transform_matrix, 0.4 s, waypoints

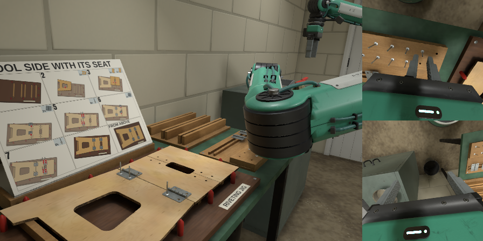R 458 -345 319, 0 0 -100, 0 100 0, 110. L 473 200 55, 0 1 -100, 0 100 1, 20. Base. Camera 219 972 338, 56 -78 -27, -81 -59 4
right matrix: -1.000 0.000 -0.002 0.458 0.000 1.000 0.001 -0.345 0.002 0.001 -1.000 0.319; gripper: 0.110
left matrix: -1.000 0.004 0.001 0.473 0.004 1.000 0.007 0.200 -0.001 0.007 -1.000 0.055; gripper: 0.020
base: 0.000 0.000 0.000

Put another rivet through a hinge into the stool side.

right matrix: -1.000 0.000 -0.002 0.458 0.000 1.000 0.000 -0.344 0.002 0.000 -1.000 0.320
left matrix: -1.000 0.004 0.003 0.473 0.004 1.000 0.002 0.198 -0.003 0.002 -1.000 0.034
